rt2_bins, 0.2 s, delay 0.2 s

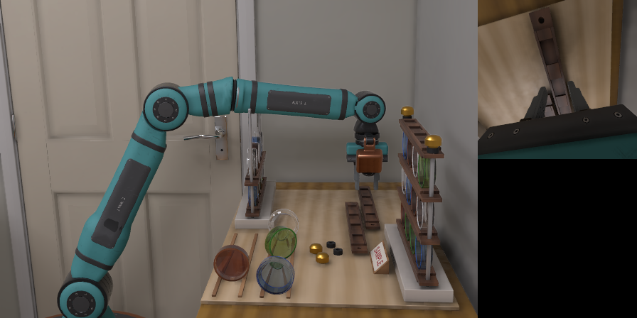R 818 305 64, 0 0 -100, 98 21 0, 41. Camera 1047 -1423 560, -32 92 -23, 95 33 -3

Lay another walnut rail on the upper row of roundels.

0 127 128 121 128 128 128 161
